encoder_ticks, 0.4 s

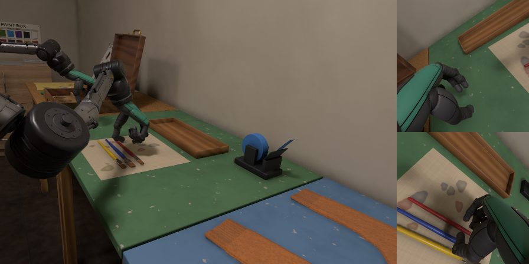R joints 57 18 -57 95 30 -95 56, 511 -8 812, -25 -1 -97, 97 0 -25, 12, tips 18 27 106, 17 66 107, 6 43 74, -10 40 66, -21 39 60. L joints 15 75 -17 128 49 -58 51, 474 268 866, 5 -15 -99, -100 -2 -5, 34, tips 15 -22 124, 24 -71 125, 6 -71 125, -10 -40 66, -21 -39 60. Torso joints 218. Base. Camera 229 -752 1120, 55 77 -31, 82 -56 8
2692,2250,1394,3133,2391,972,2682,12,18,27,106,17,66,107,6,43,74,-10,40,66,-21,39,60,2220,2899,1860,3501,2602,1393,2623,34,15,-22,124,24,-71,125,6,-71,125,-10,-40,66,-21,-39,60,218,0,0,2048

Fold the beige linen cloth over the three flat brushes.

2611,2407,1419,3433,2344,960,2777,13,18,27,106,17,66,107,6,43,73,-10,40,65,-21,39,60,2220,2899,1860,3499,2603,1394,2622,34,15,-22,124,24,-71,125,6,-70,125,-10,-40,66,-21,-39,60,218,0,0,2048
